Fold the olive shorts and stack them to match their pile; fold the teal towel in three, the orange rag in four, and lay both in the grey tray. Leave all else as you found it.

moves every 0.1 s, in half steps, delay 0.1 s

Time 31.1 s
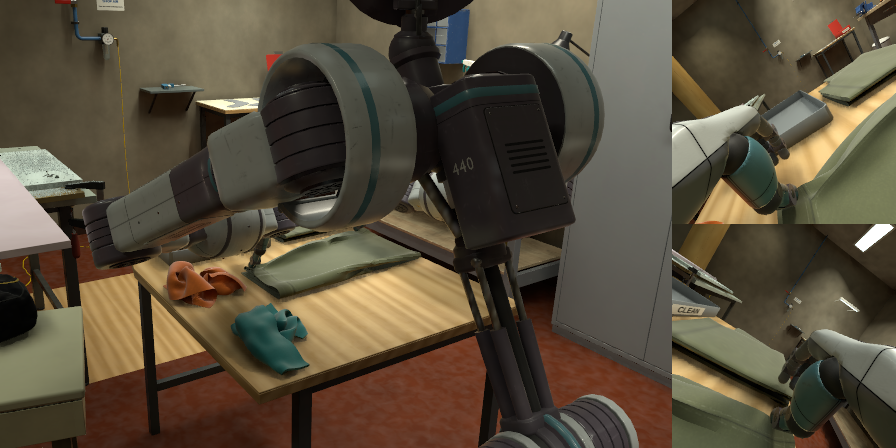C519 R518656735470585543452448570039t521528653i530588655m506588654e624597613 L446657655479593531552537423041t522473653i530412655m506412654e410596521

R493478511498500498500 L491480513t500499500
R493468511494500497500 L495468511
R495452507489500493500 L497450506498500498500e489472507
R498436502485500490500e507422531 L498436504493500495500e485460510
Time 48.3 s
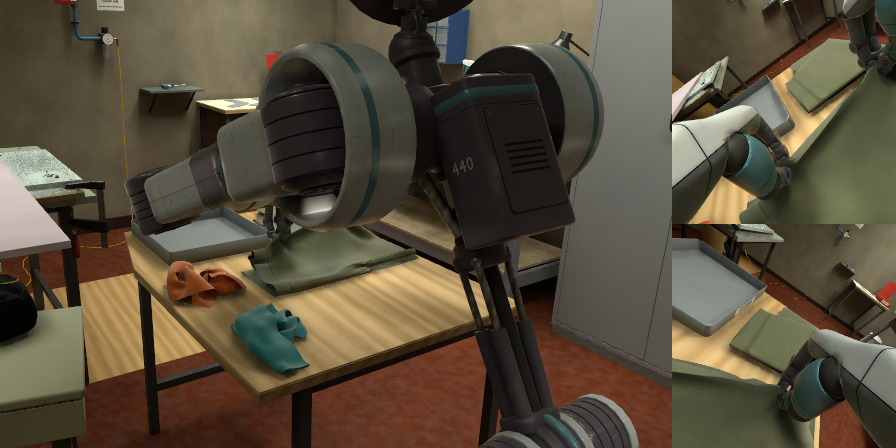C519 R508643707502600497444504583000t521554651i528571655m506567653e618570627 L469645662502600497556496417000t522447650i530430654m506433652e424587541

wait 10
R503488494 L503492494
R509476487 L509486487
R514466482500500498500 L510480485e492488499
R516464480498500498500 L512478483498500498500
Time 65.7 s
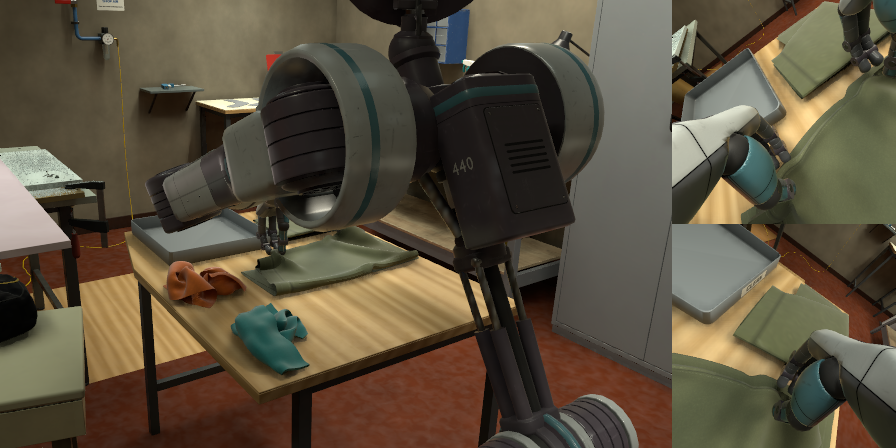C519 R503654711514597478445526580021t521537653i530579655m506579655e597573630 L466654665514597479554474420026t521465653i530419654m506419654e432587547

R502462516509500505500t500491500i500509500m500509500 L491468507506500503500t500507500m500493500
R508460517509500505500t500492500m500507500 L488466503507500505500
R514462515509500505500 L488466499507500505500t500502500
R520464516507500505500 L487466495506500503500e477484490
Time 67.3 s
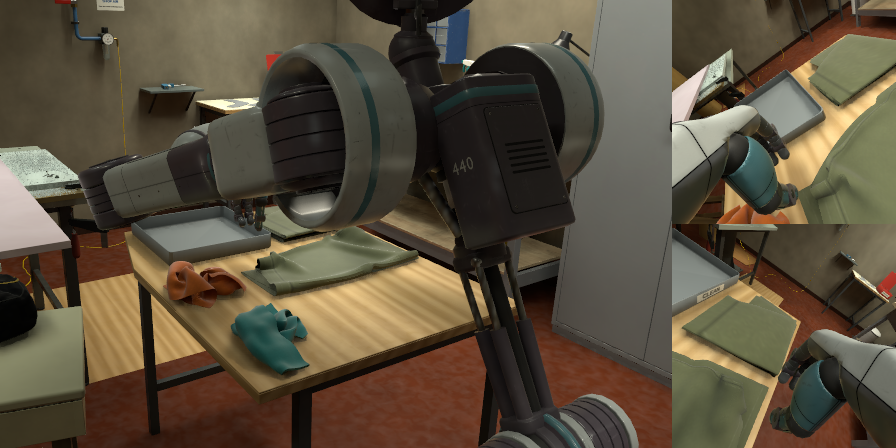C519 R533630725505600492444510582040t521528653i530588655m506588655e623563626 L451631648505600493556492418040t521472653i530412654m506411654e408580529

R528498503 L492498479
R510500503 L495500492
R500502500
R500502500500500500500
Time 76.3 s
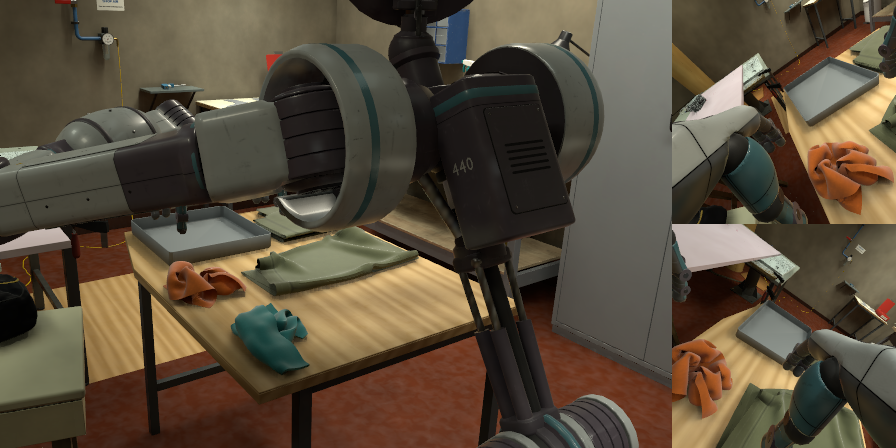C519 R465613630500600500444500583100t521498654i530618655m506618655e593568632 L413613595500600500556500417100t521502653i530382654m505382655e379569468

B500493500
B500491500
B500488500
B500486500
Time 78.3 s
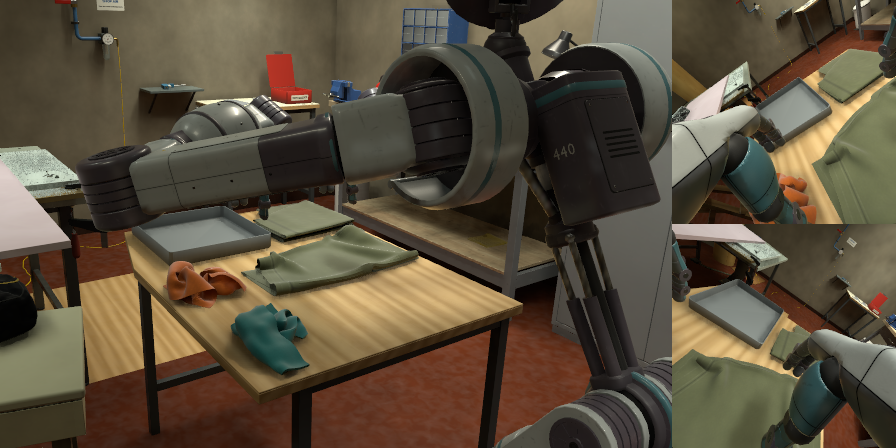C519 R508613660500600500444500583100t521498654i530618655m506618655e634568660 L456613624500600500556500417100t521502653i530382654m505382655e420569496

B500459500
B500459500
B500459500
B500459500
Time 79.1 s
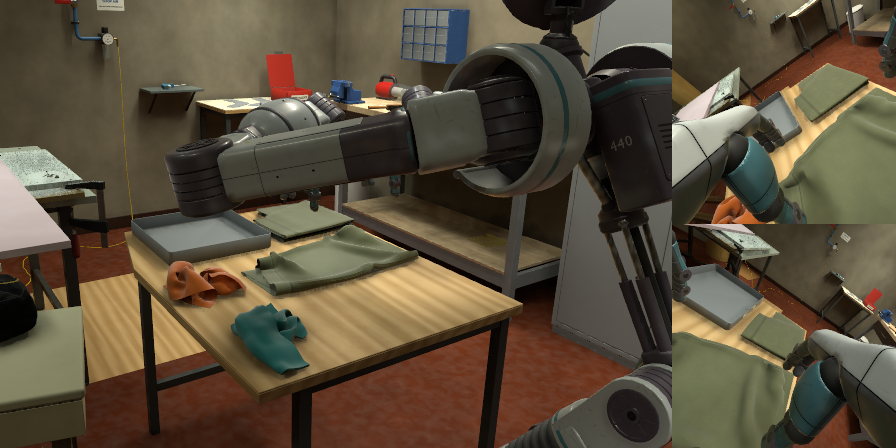C519 R536613679500600500444500583100t521498654i530618655m506618655e663568680 L484613644500600500556500417100t521502653i530382654m505382655e449569515

B500461500
B500462500
B500464500
B500465500
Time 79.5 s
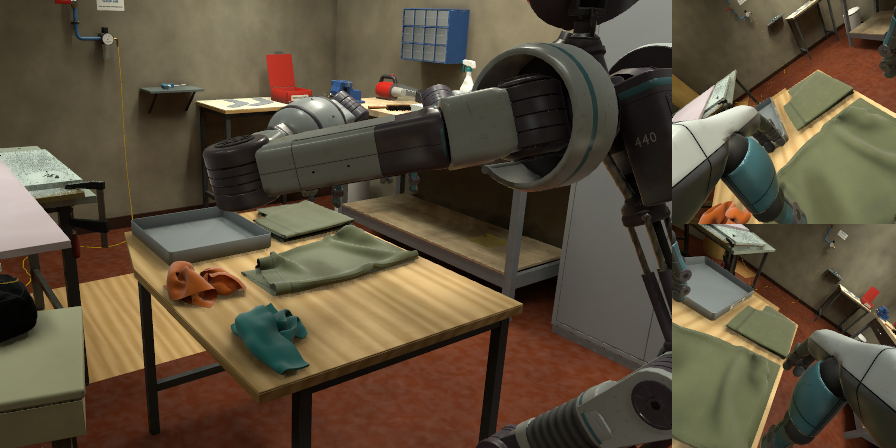C519 R550613688500600500444500583100t521498654i530618655m506618655e676568689 L498613653500600500556500417100t521502653i530382654m505382655e463569524

B500466500
B500468500
B500470500
B500471500
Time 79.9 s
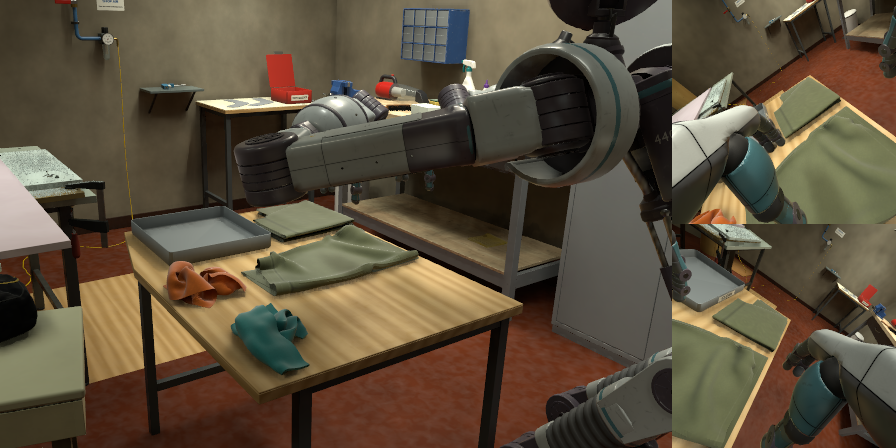C519 R561613696500600500444500583100t521498654i530618655m506618655e688568698 L510613661500600500556500417100t521502653i530382654m505382655e475569533

B500473500
B500475500
B500478500
B500480500
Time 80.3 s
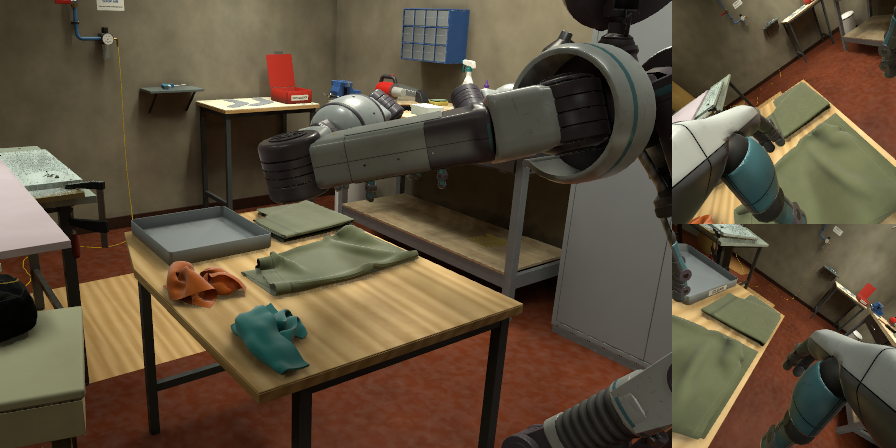C519 R570613703500600500444500583100t521498654i530618655m506618655e698568704 L519613667500600500556500417100t521502653i530382654m505382655e484569539

B500482500
B500484500
B500487500
B500489500
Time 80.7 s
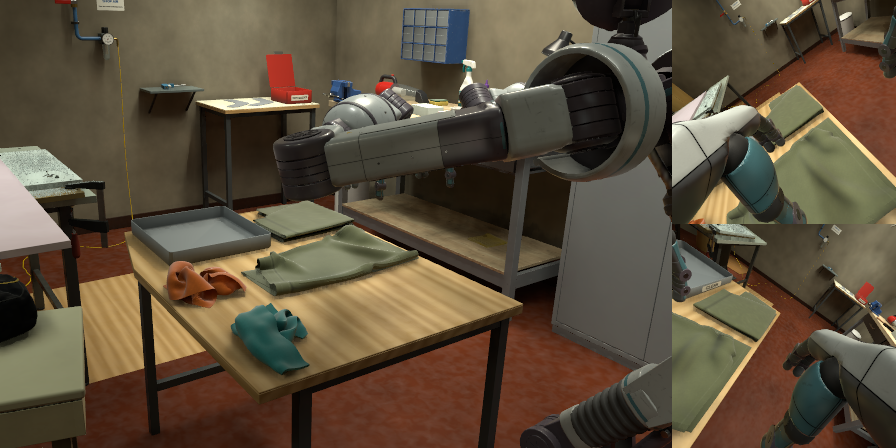C519 R576613707500600500444500583100t521498654i530618655m506618655e704568708 L525613671500600500556500417100t521502653i530382654m505382655e491569544

B500492500
B500495501
B500497500
hold
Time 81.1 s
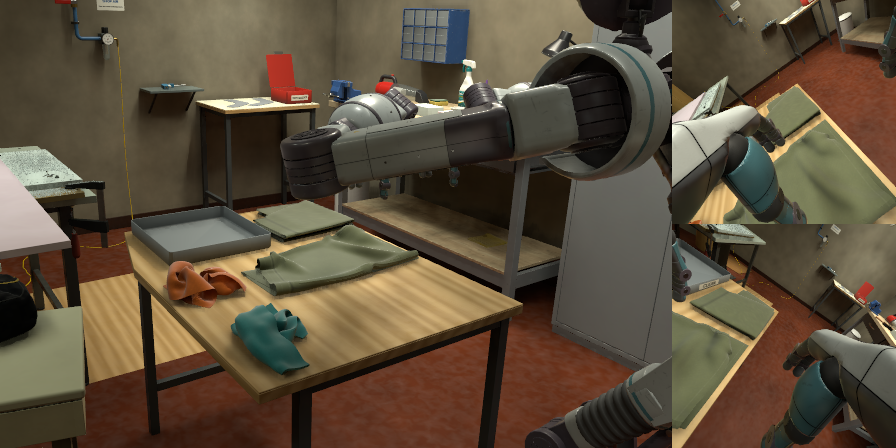C519 R579613708500600500444500583100t521498654i530618655m506618655e707568711 L527613673500600500556500417100t521502653i530382654m505382655e494569546

B500499501
B501498502
B501496503
B501494504
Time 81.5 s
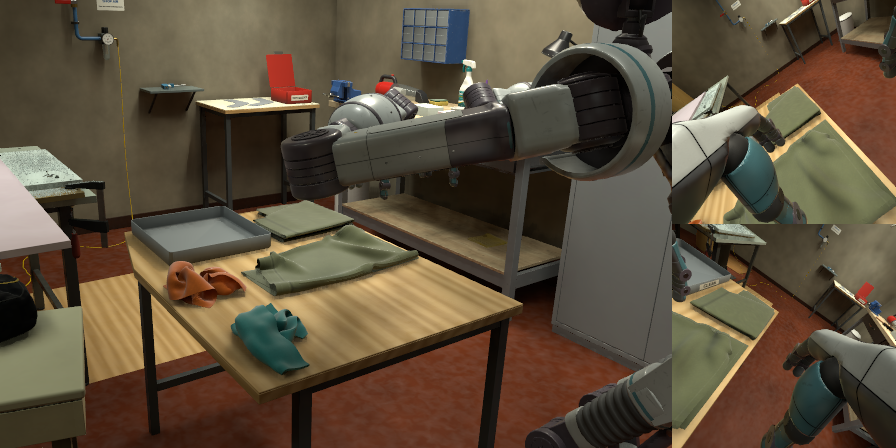C519 R579613708500600500443500582100t521498654i530618655m506618655e707568711 L527613673500600500557500418100t521502653i530382654m505382655e494569546

B501493506
B502492506
B502491507
B502490508
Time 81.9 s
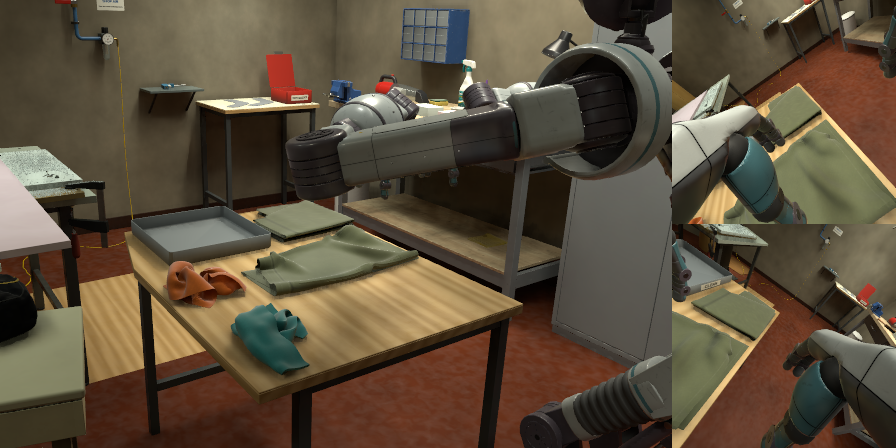C519 R578613709500600500442500582100t521498654i530618655m506618655e707568714 L528612673500600500558500419100t521502653i530382654m505382655e496569545

B502488510
B503487510
B503485511
B503484512
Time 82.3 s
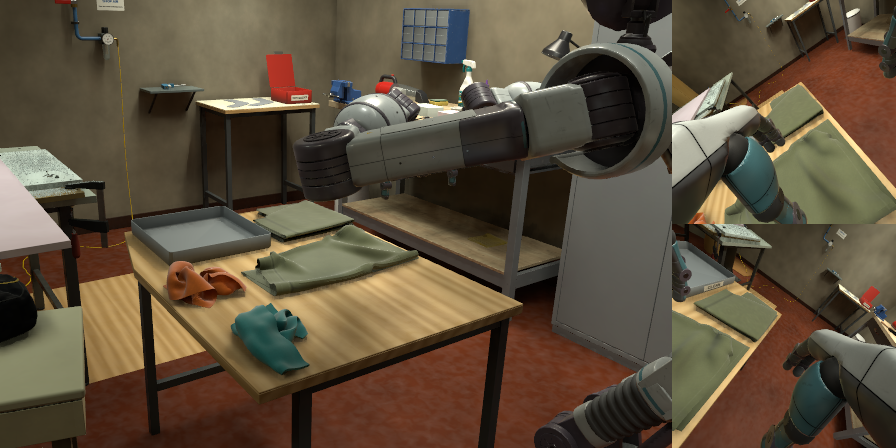C519 R577613711500600500440500580100t521498654i530618655m506618655e706568718 L528612673500600500560500420100t521502653i530382654m505382655e500569544

B504483514
B504482514
B504481515
B504480516
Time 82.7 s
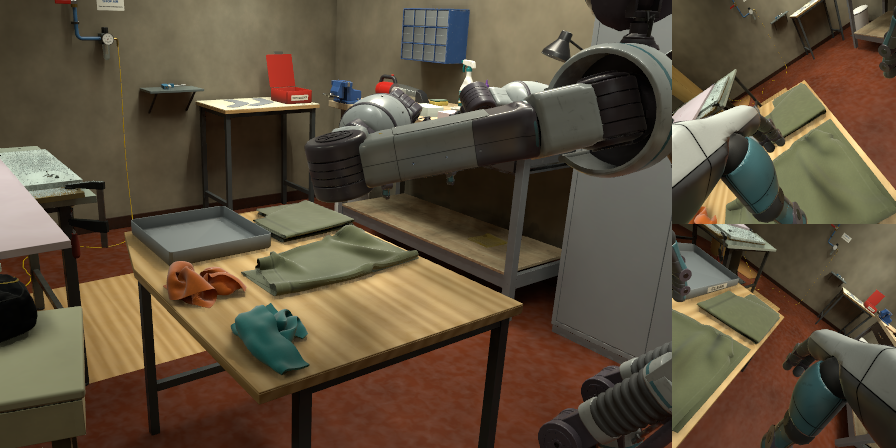C519 R576613713500600500437500577100t521498654i530618655m506618655e704568725 L528613673500600500563500423100t521502653i530382654m505382655e505569543

B505478517
B505477518
B505476519
B505475520
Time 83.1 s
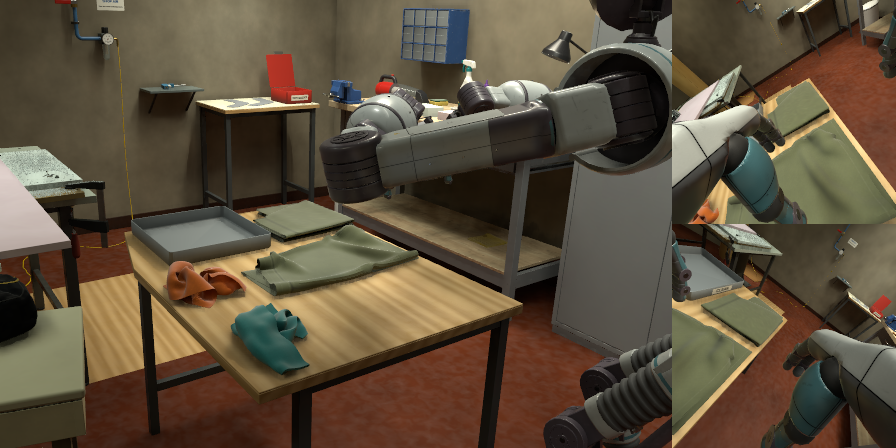C519 R574613715500600500433500574100t521498654i530618655m506618655e702568734 L528613673500600500567500426100t521502653i530382654m505382655e512569542

B506474520
B506473521
B506471522
B507470523
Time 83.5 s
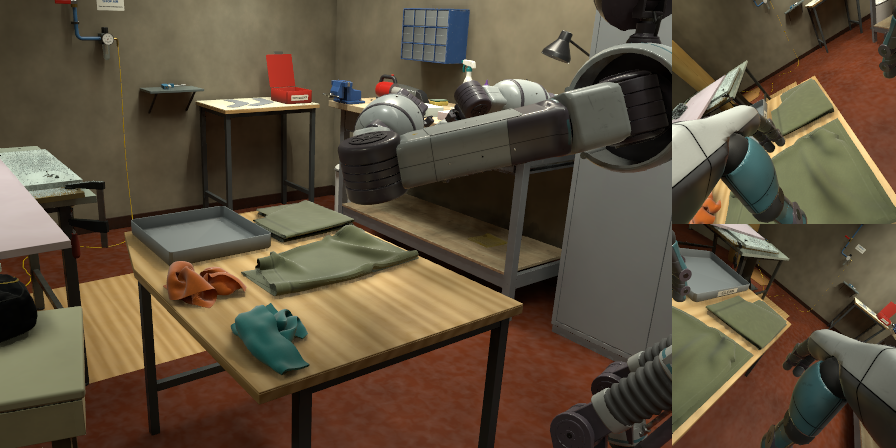C519 R572613717500600500428500570100t521498654i530618655m506618655e698568744 L529613672500600500572500430100t521502653i530382654m505382655e520569541

B507470524
B507469525
B507468525
B507467526
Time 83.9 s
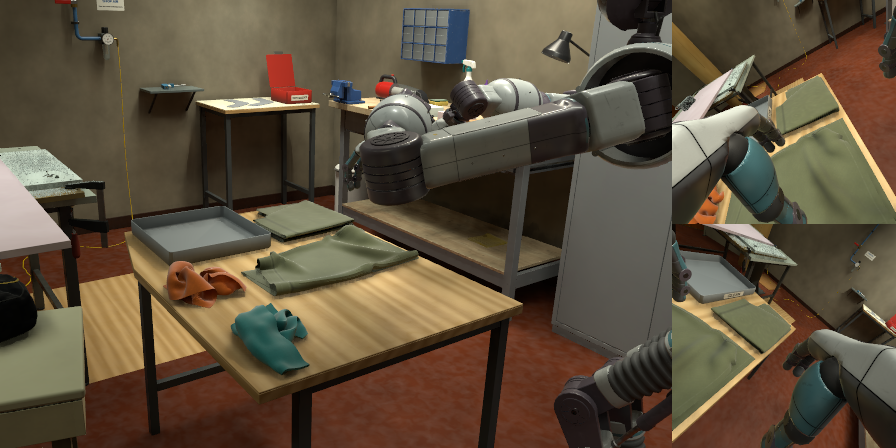C519 R569613720500600500424500564100t521498654i530618655m506618655e693568756 L529613672500600500577500436100t521502653i530382654m505382655e530569541

B507466526
B508466527
B508465528
B508464528
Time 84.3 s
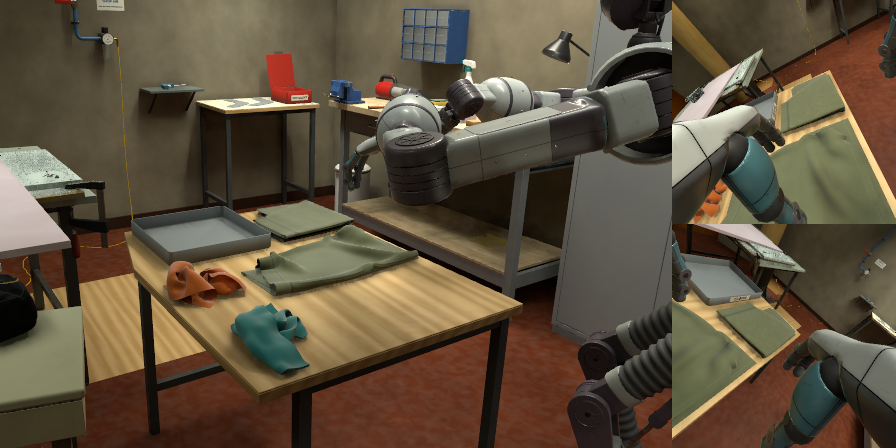C519 R566613723500600500419500558100t521498654i530618655m506618655e687568768 L530612672500600500581500442100t521502653i530382654m505382655e540569541

B508463529
B509463529
B509462530
B509461530
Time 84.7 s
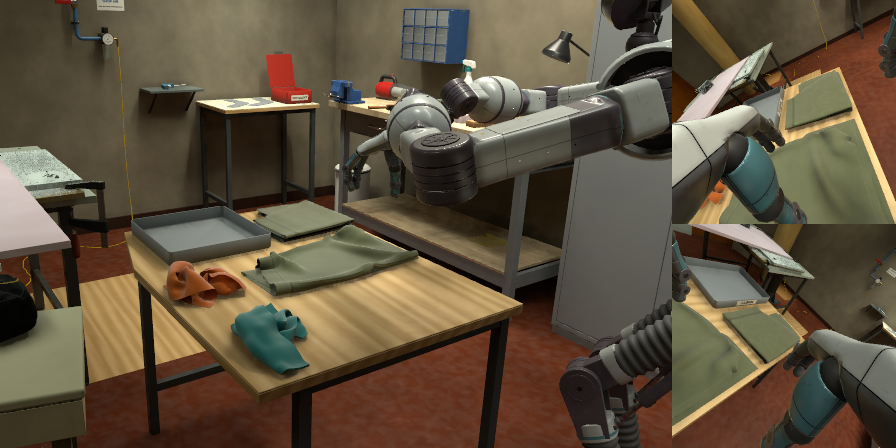C519 R562613726500600500414500551100t521498654i530618655m506618655e678568781 L530612672500600500586500449100t521502653i530382654m505382655e552569542

B509461531
B509460531
B509460531
B509460532
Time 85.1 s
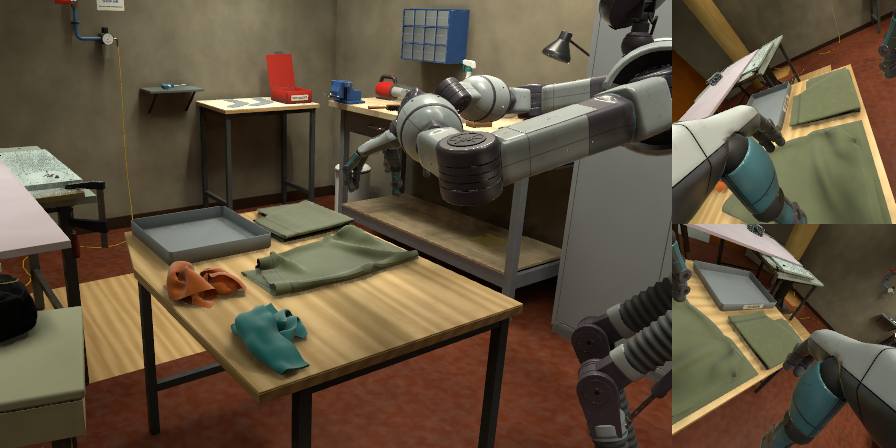C519 R558613729500600500410500543100t521498654i530618655m506618655e669568794 L531613672500600500590500457100t521502653i530382654m505382655e564569545

B509459532
B510459533
B510458533
B510458533
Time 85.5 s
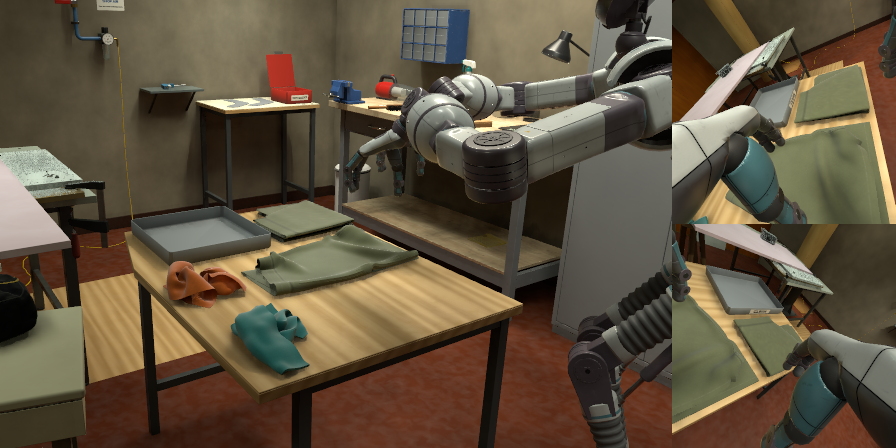C519 R553613731500600500406500534100t521498654i530618655m506618655e657568807 L532612672500600500594500466100t521502653i530382654m505382655e577569549

B509458533
B509458533
B510458533
B510458533
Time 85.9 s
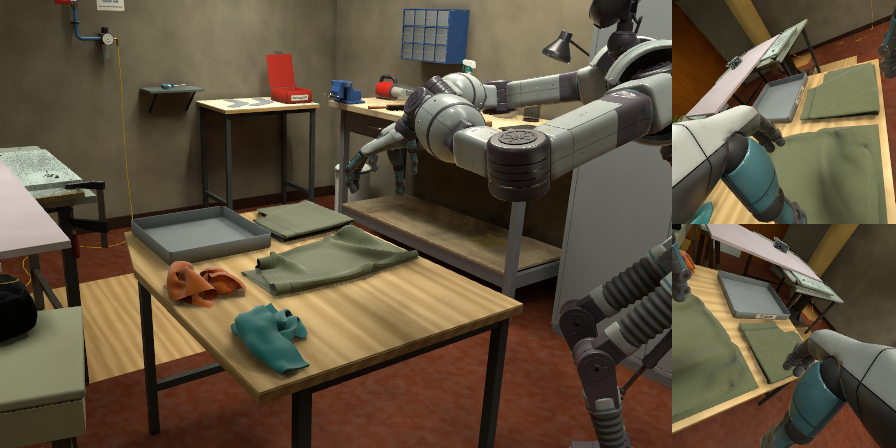C519 R548613733500600500403500525100t521498654i530618655m506618655e644568818 L532613673500600500597500475100t521502653i530382654m505382655e590569554

B510458533
B510457533
B510457533
B509458534
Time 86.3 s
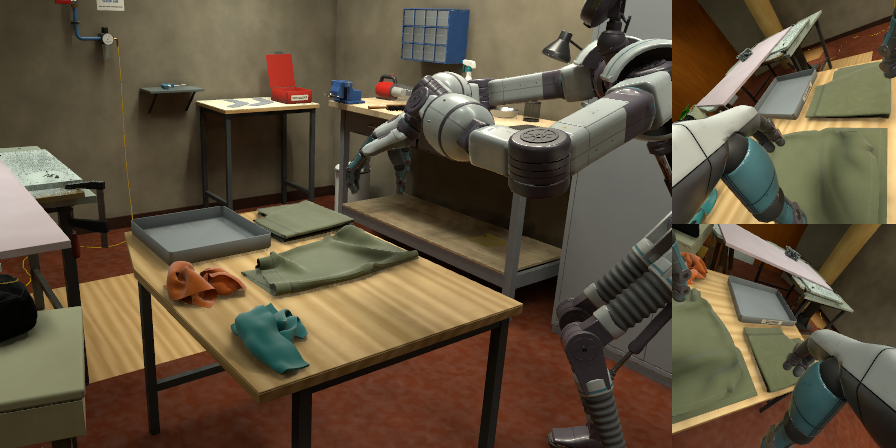C519 R542613735500600500401500515100t521498654i530618655m506618655e630568829 L533613673500600500599500485100t521502653i530382654m505382655e601569561

B509458533
B510458533
B510458533
B510458533
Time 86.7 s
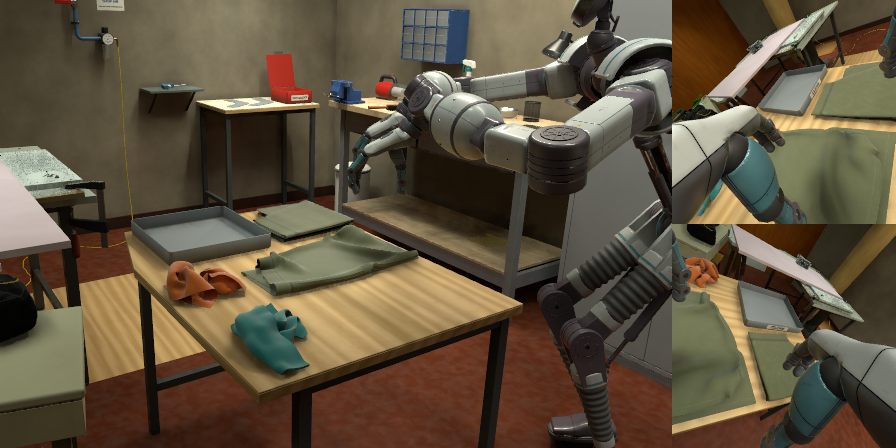C519 R537613736500600500400500505100t521498654i530618655m506618655e615568838 L534612673500600500600500495100t521502653i530382654m505382655e613569568

B509459532
B509459532
B509460532
B510460532
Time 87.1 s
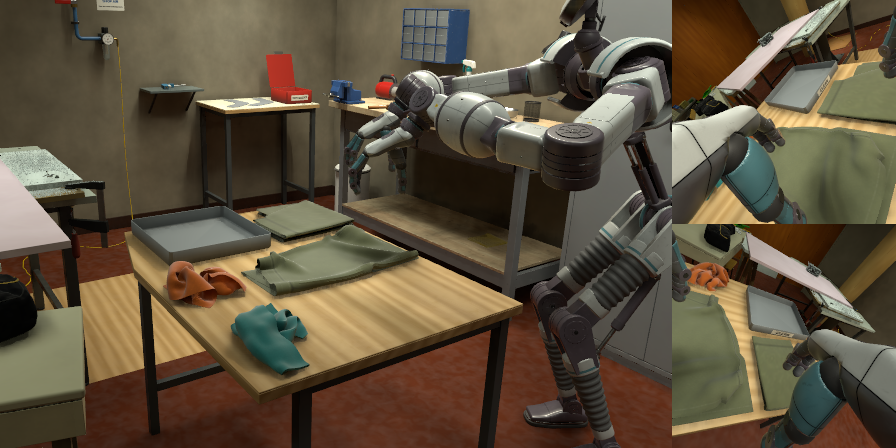C519 R531613736500600500400500496100t521498654i530618655m506618655e599568845 L534613674500600500600500504100t521502653i530382654m505382655e623569577

B509460531
B509460531
B509461530
B509462530
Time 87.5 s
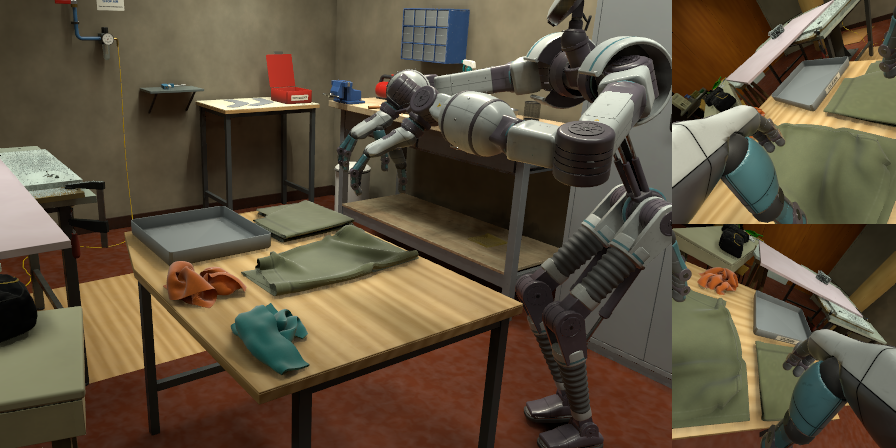C519 R526613736500600500401500487100t521498654i530618655m506618655e583568851 L535613674500600500599500513100t521502653i530382654m505382655e632569586

B508463529
B508464529
B508464528
B508464528
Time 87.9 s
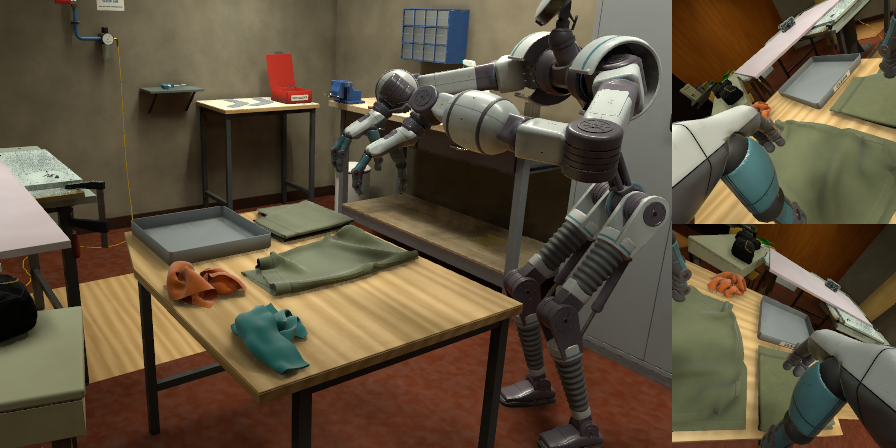C519 R521613735500600500402500478100t521498654i530618655m506618655e568568855 L535613674500600500598500522100t521502653i530382654m505382655e640569595

B508465527
B508466527
B507467526
B507468525
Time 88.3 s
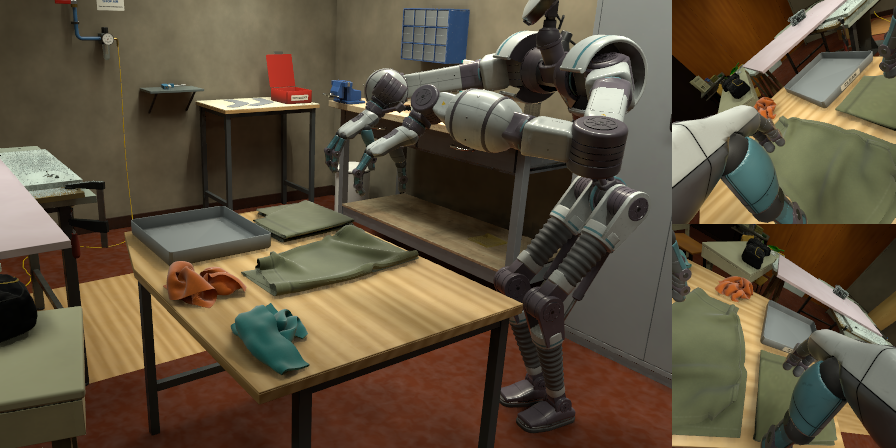C519 R517613734500600500404500470100t521498654i530618655m506618655e554568858 L535613675500600500595500530100t521502653i530382654m505382655e646569604

B507469524
B507470524
B507470523
B506471523
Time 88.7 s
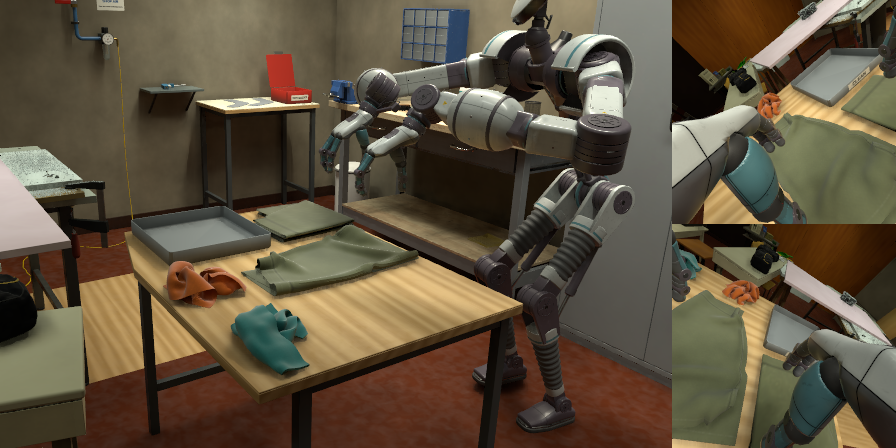C519 R513613733500600500407500464100t521498654i530618655m506618655e541568859 L536613675500600500593500536100t521502653i530382654m505382655e652569613

B506473522
B506474521
B505475519
B505476519
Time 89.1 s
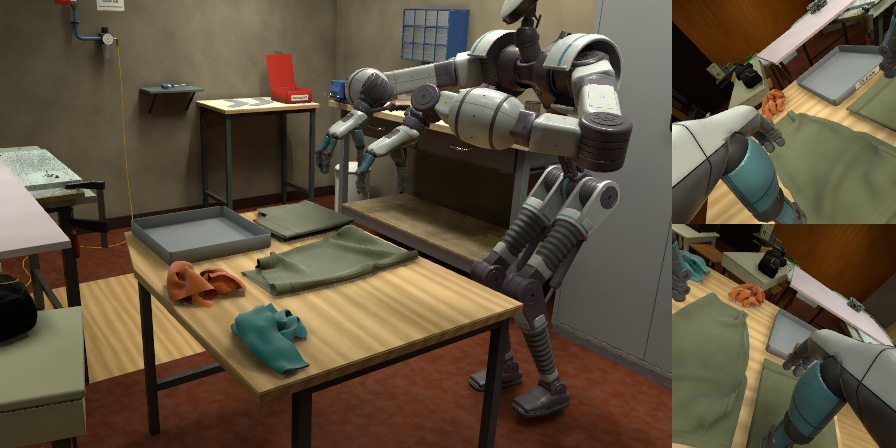C519 R509613732500600500409500458100t521498654i530618655m506618655e529568859 L536613675500600500591500542100t521502653i530382654m505382655e656569621

B505477518
B505478517
B504479516
B504480515
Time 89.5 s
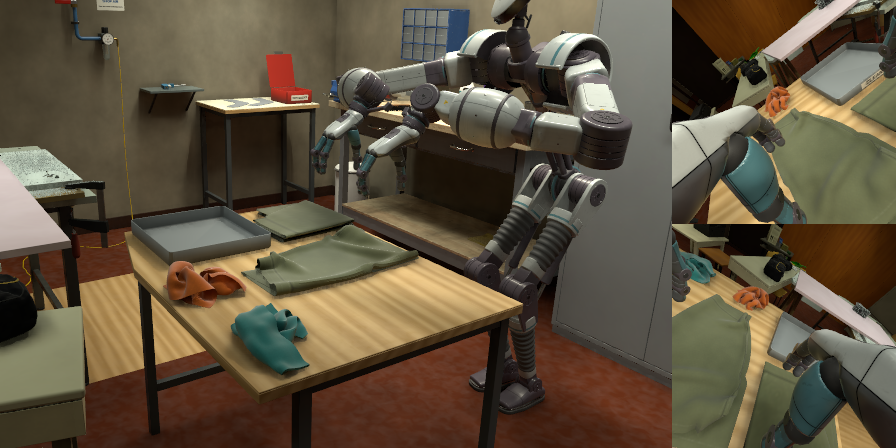C519 R507613731500600500412500453100t521498654i530618655m506618655e520568859 L536613676500600500588500547100t521502653i530382654m505382655e659569628

B504481515
B504483514
B503484513
B503486511
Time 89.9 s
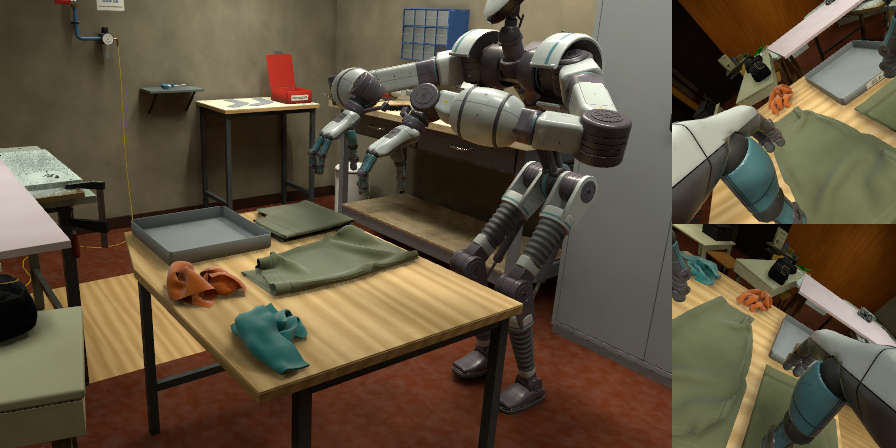C519 R504613730500600500414500449100t521498654i530618655m506618655e512568858 L536613676500600500586500551100t521502653i530382654m505382655e661569633

B503487510
B503488509
B502489508
B502490508
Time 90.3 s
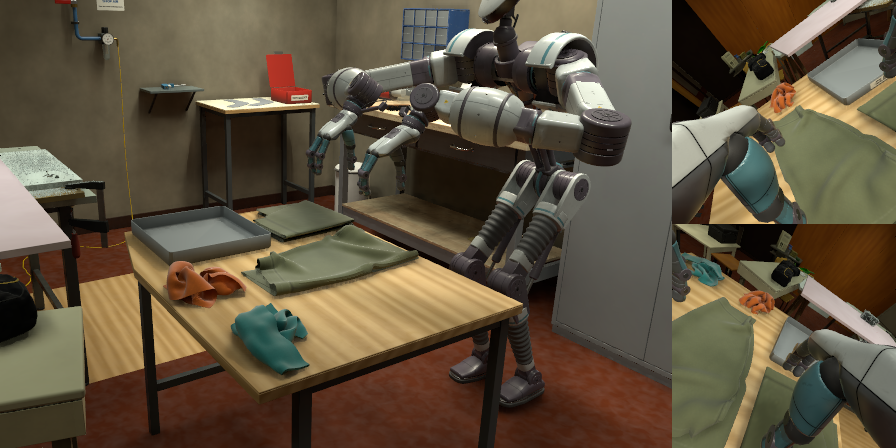C519 R503613729500600500415500447100t521498654i530618655m506618655e506568858 L536613676500600500585500553100t521502653i530382654m505382655e662569637

B502492507
B501493505
B501495504
B501496503
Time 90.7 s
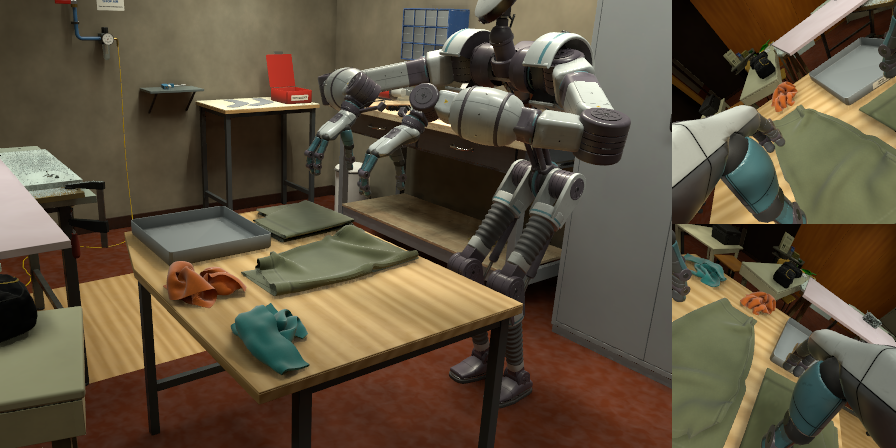C519 R502613729500600500416500445100t521498654i530618655m506618655e503568857 L536613676500600500584500555100t521502653i530382654m505382655e663569640

B501497502
hold
hold
hold
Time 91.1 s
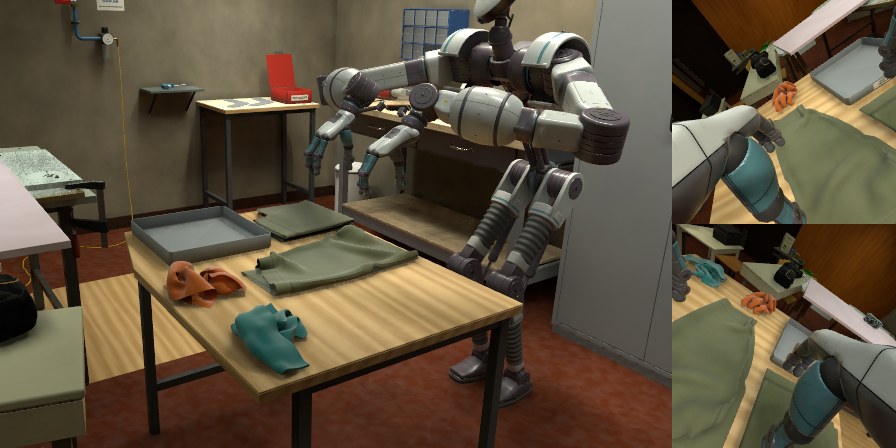C519 R502613729500600500416500445100t521498654i530618655m506618655e501568857 L536613676500600500583500555100t521502653i530382654m505382655e663569641

R500500498t500499500 L500502498i500501500
R497506486t500502500i500497500m500497500 L495508490t500496500i500503500m500504500
R493512475t500503500i500496500m500496500 L488514483t501495501i500503501m500501500
R490518465500498500500 L483520476t501485501i500510501m500505500
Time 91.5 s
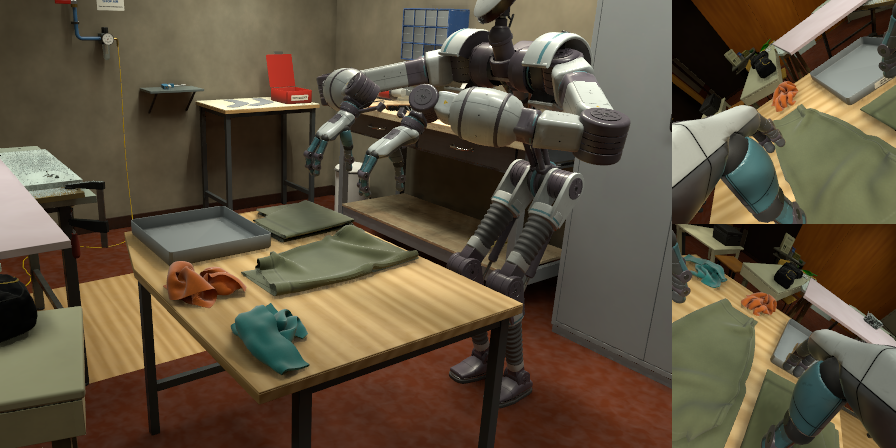C519 R501614727500600500417500445097t521499654i530616655m506616655e501568856 L536613675500600500583500555096t521500653i530384654m505383655e663569641

R490520461t500502500m500499499 L481524474t500499500i500501500m500502500
R488524459500498500500t500511501i500493501m500497500 L483528472t500494500i500504500m500503500
R490526459t500501500i499500500m500500499 L481528472500502500500t500506499i500496499m501500500
R489528457498498502500t500503500i500498500m500498500 L481532470
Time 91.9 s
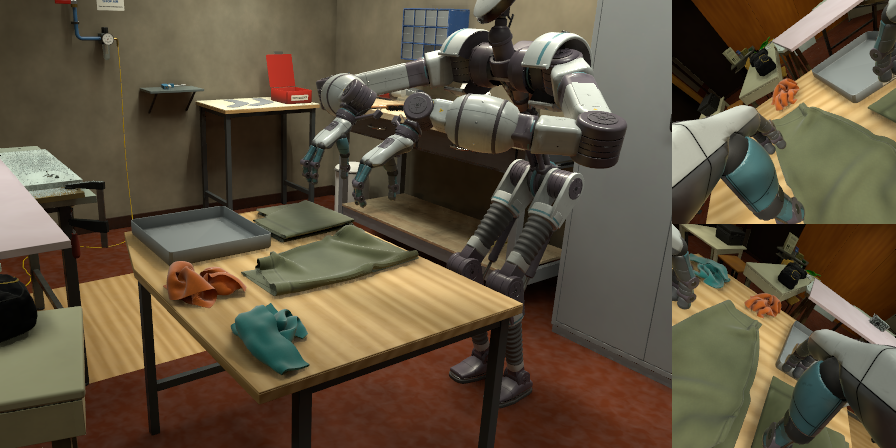C519 R499618719501600501417501444086t522506654i530611655m506613654e502571849 L532619670501600500584500555085t522493654i530389655m506386655e662571642

R489532455498496502500t500495499i500503499m500501500e502510466 L481534470m500499500
R487536457 L481538470t500502500
R489538457498498500500 L481540472e494508503
R490540461498498500500m500501500 L483542474500502502500
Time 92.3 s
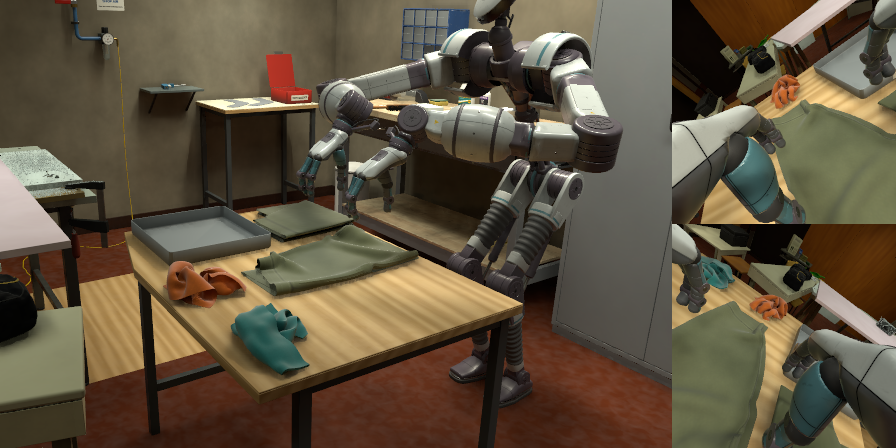C519 R496625709500600501418500442091t521502653i530614655m506614654e502573841 L527626663501600500584499554092t522498653i530386654m506386655e660574642

R490542463500496500500 L483542474
R490544465 L485544475
R492546467498498500500 L486544479
R493546473498498502500e508516479 L488546481
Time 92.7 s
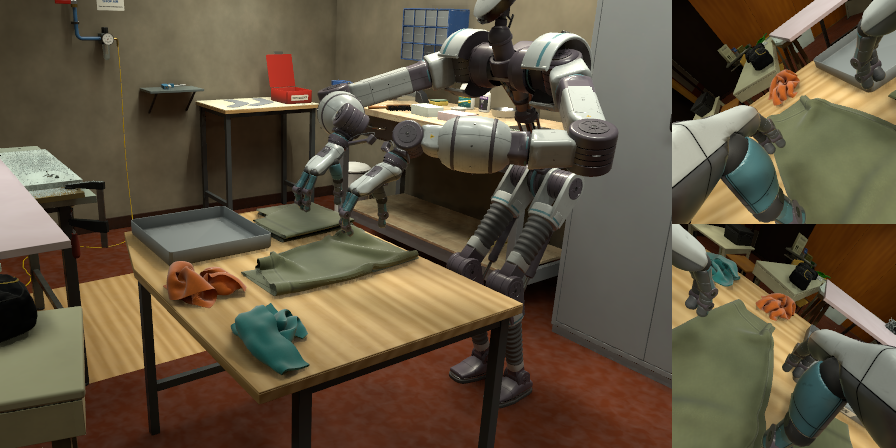C519 R494634701501600501420501441092t521502653i530614654m506614654e504578834 L524635658500600501584499554092t522498653i530386654m506386655e659577643

R493544477498496502500 L488546485498502500500
R494542479 L491542487
R498546482 L495542490e496512504
R498544484 L495542490500500502500e498512504
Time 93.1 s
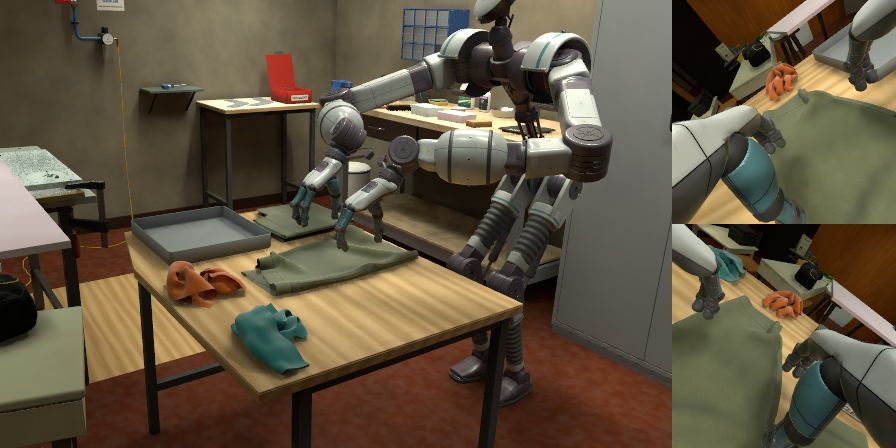C519 R493644696500600500421500439092t521502653i530614654m506614654e506581829 L521645655501600500585499553092t522498653i530386654m506386655e657581645

R497542488 L495540492e497514506
R499540490 L495538494
R499538492 L498536496
R499536494 L498534498
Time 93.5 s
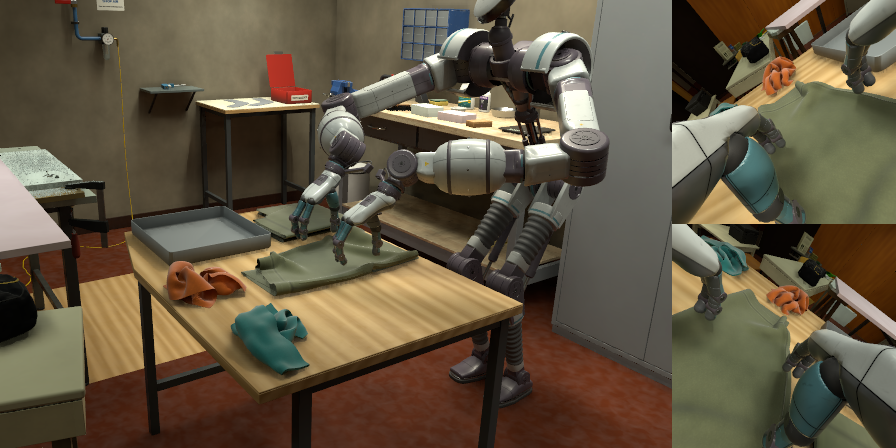C519 R493653694500600500421500439092t521502653i530614654m506614654e508586826 L520653653500600500585500553092t522498653i530386654m506386655e656583646

R498532496 L500528498
R500518498 L500516498
hold
hold
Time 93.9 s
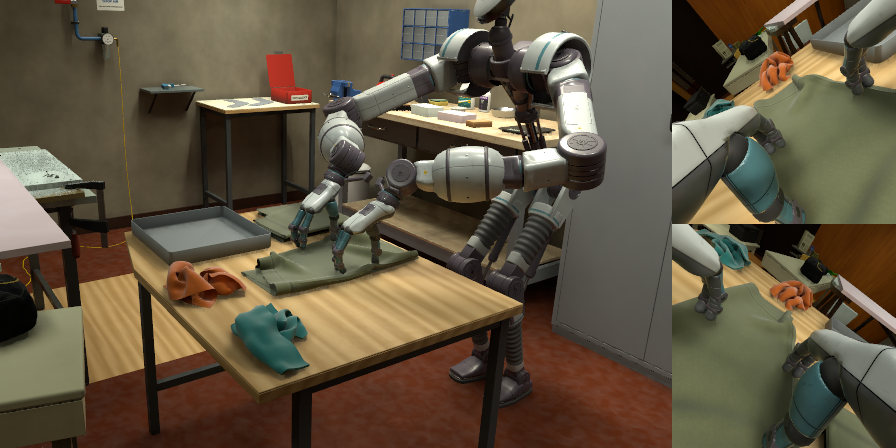C519 R492658693500600500421500439092t521502653i530614654m506614654e510589825 L520658653500600500585500553092t522498653i530386654m506386655e656586647

R500500500
L500502500
R500506498 L500506500
R500510500 L500510500
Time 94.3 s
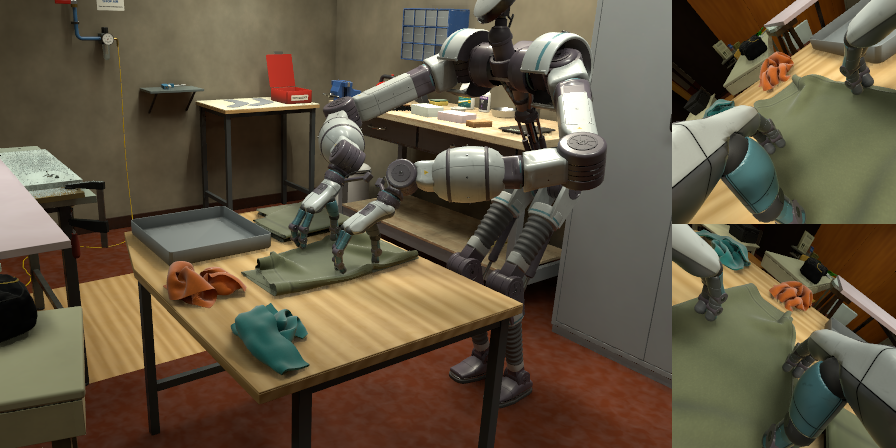C519 R492658693500600500421500439092t521502653i530614654m506614654e510589825 L520658653500600500585500553092t522498653i530386654m506386655e656586647

R500508500
hold
L500500500
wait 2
R500504500 L500504500
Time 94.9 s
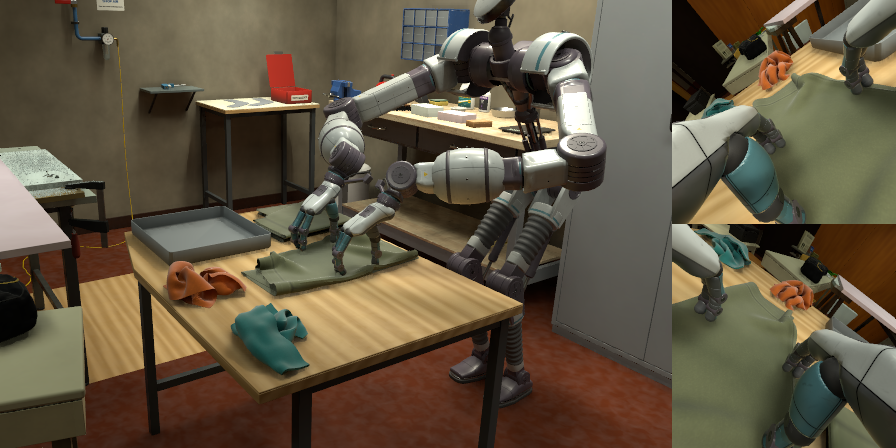C519 R492659693500600500421500439092t521502653i530614654m506614654e510590825 L520659653500600500585500553092t522498653i530386654m506386655e656587648

R500506500e498496500 L500506500
hold
hold
R500500500
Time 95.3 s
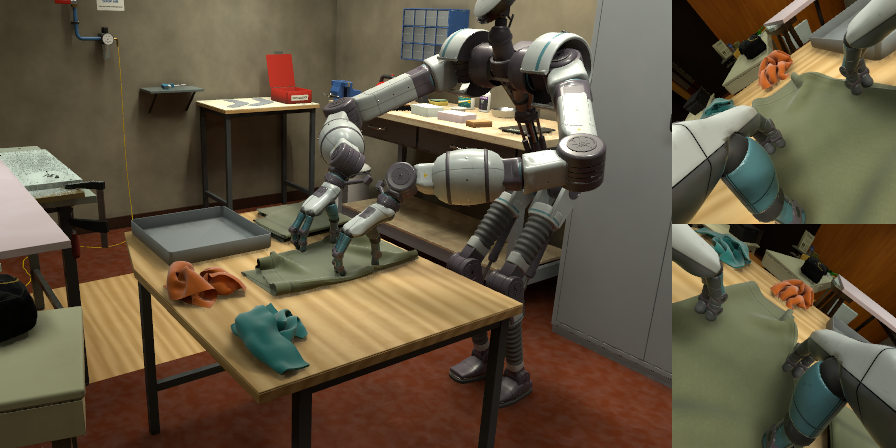C519 R492660693500600500421500439092t521502653i530614654m506614654e510589824 L520660653500600500585500553092t521498653i530386654m506386655e656587648

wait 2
R500504500 L500506500
R500508500 L500508500
L500508500
hold
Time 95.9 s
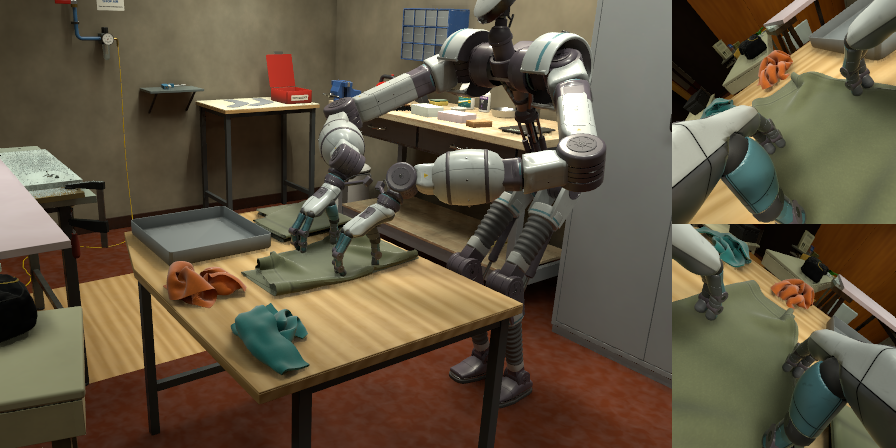C519 R493661693500600500421500439092t521502653i530614654m506614654e510590824 L520660653500600500585500553092t521498653i530386654m506386654e656587648

hold
R500504500
R500506500t500502500i500498500m500498500 Lt500499500i500502500m500502500
R498506498t500504500i500496500 Lt500496500i500504500
Rt500512501i500491501m500496500 Lt500488501i500509501m500504500
R500504500t501520500i500487501m500493500 Lt501480500i500513501m500507500
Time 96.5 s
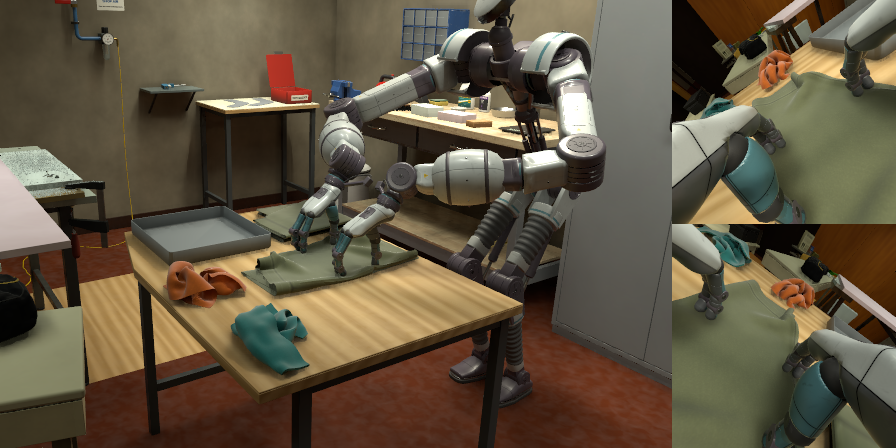C519 R492661693500600500421500439090t522503653i530613654m506613654e510590824 L520660653500600500585500553091t521498653i530387654m506386654e656587648

Rt501520500i500487500m500492500 Lt501478500i500514500m500508500
Rt501516498i500489499m500492499 Lt501479498i500514499m500509499
Rt500509499i500492499m500493500 Lt501487499m500507500
Rt500501500i500498500m500497500 Lt500497500i500503500m500503500
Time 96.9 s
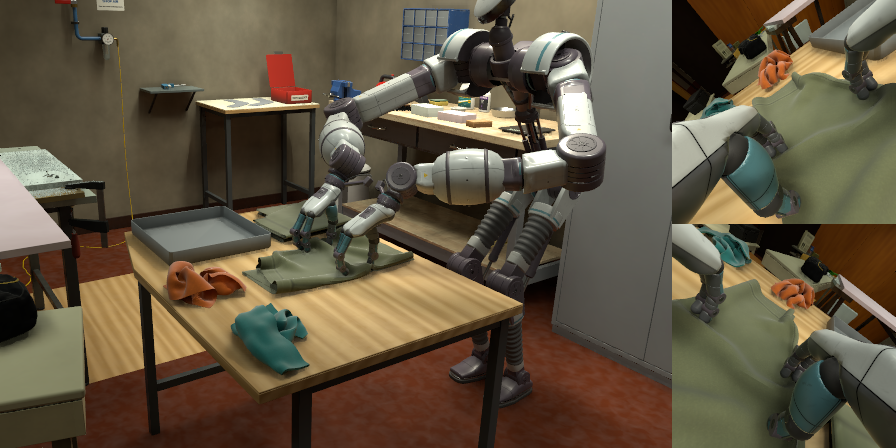C519 R493661693500600500421500439060t522522653i530599655m506605654e510590824 L520660653500600500585500553060t522479653i530402655m506395654e656587648

Rt499490500i500506500m500502500 Lt500509501i500494501m500498501
Rt499485500i500510500m500505500 Lt500515500i500489500m500496500
Rt499486500i500510500 Lt500516500i500489500m500496500
Rt500489500i500507500m500503501 Lt500514499i500491499m500496500
